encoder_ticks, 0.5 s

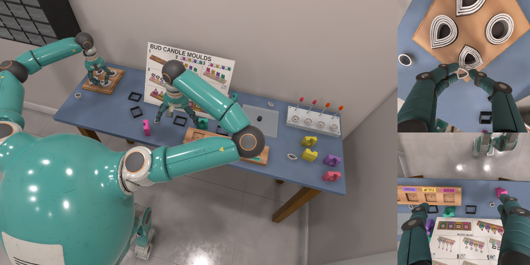R joints 130 103 -68 133 124 -100 -27, 332 -280 211, 0 0 -100, 0 100 0, 126, tips 0 -75 146, 12 74 147, -12 74 147. L joints 107 58 -67 81 -89 94 -6, 599 193 60, 0 -1 -100, 61 -80 1, 18, tips 0 18 146, 12 -17 147, -12 -17 147. Torso joints 367. Base. Camera -185 -442 929, 55 8 -83, 19 -98 3
3523,3225,1278,3566,3455,905,1743,126,0,-75,146,12,74,147,-12,74,147,3270,2711,1283,2971,1033,3113,1984,18,0,18,146,12,-17,147,-12,-17,147,367,0,0,2048

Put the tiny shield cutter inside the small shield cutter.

3523,3225,1278,3565,3455,905,1742,126,0,-75,146,12,74,147,-12,74,147,3271,2672,1275,2893,1016,3101,1833,3,0,12,144,12,-13,146,-12,-13,146,367,0,0,2048
